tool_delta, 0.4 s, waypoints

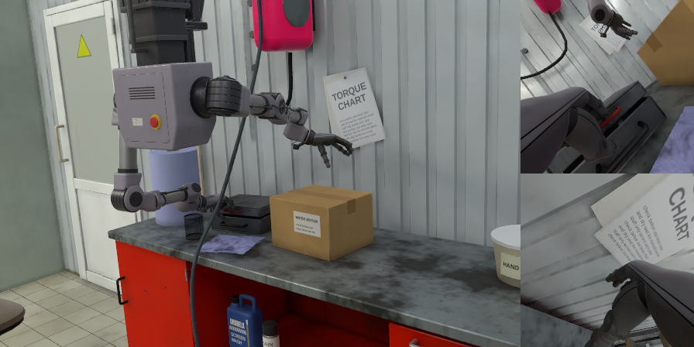R 301 377 2190, 51 79 -33, 81 -32 50, 96, tips 15 -12 123, 26 105 124, 5 106 125, -16 106 122, -40 102 103. L -172 588 2201, 46 81 36, -64 59 -50, 27, tips 15 -25 124, 22 -68 126, 5 -66 126, -11 -40 66, -27 -37 60. Base. Camera 680, -1 19 98, 100 7 0

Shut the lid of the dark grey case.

R500499501 L501504500499501500514t499503500i501490501m500490502r500500500l499500500 B500500500
